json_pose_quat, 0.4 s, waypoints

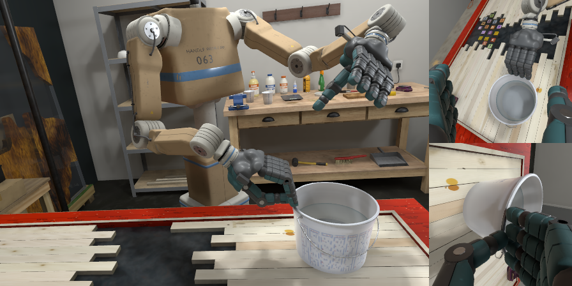R 580 -187 175, 58 49 -65, 49 42 76, 0, tips 0 -1 175, 43 19 181, 14 19 181, -14 19 181, -43 19 181. L 651 -31 431, -5 -76 -64, -87 35 -35, 156, tips 0 97 180, 43 -93 183, 14 -93 183, -14 -93 183, -43 -93 183. Camera 1029 -767 595, -74 58 -32, 64 76 -10
{"right": {"position": [0.580, -0.187, 0.175], "rotation": [0.179, 0.381, 0.824, 0.380], "gripper": 0.000, "thumb": [0.000, -0.001, 0.175], "index": [0.043, 0.019, 0.181], "middle": [0.014, 0.019, 0.181], "ring": [-0.014, 0.019, 0.181], "little": [-0.043, 0.019, 0.181]}, "left": {"position": [0.651, -0.031, 0.431], "rotation": [0.233, 0.447, -0.789, 0.353], "gripper": 0.156, "thumb": [0.000, 0.097, 0.180], "index": [0.043, -0.093, 0.183], "middle": [0.014, -0.093, 0.183], "ring": [-0.014, -0.093, 0.183], "little": [-0.043, -0.093, 0.183]}}

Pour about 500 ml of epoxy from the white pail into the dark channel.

{"right": {"position": [0.579, -0.188, 0.174], "rotation": [0.175, 0.382, 0.826, 0.375], "gripper": 0.045, "thumb": [0.000, -0.036, 0.180], "index": [0.043, 0.039, 0.184], "middle": [0.014, 0.039, 0.184], "ring": [-0.014, 0.039, 0.184], "little": [-0.043, 0.039, 0.184]}, "left": {"position": [0.650, -0.031, 0.431], "rotation": [0.233, 0.446, -0.788, 0.354]}}
